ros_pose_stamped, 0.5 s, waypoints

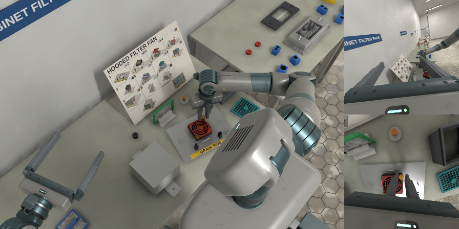R 444 -380 52, 0 0 -100, -48 -88 0, 24. L 478 154 479, 37 -93 -7, -93 -36 -9, 128. Camera 16 247 1273, 37 -37 -85, -72 -70 -1
right_pose: {position: {x: 0.4437, y: -0.3799, z: 0.0525}, orientation: {x: 0.968, y: -0.250, z: 0.000, w: 0.000}}
right_gripper: {position: 0.0236}
left_pose: {position: {x: 0.4779, y: 0.1536, z: 0.4786}, orientation: {x: 0.585, y: -0.439, z: 0.581, w: 0.356}}
left_gripper: {position: 0.1280}

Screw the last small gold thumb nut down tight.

right_pose: {position: {x: 0.4442, y: -0.3796, z: 0.0524}, orientation: {x: 0.926, y: 0.378, z: 0.000, w: 0.002}}
left_pose: {position: {x: 0.4785, y: 0.1532, z: 0.4783}, orientation: {x: 0.586, y: -0.439, z: 0.582, w: 0.355}}
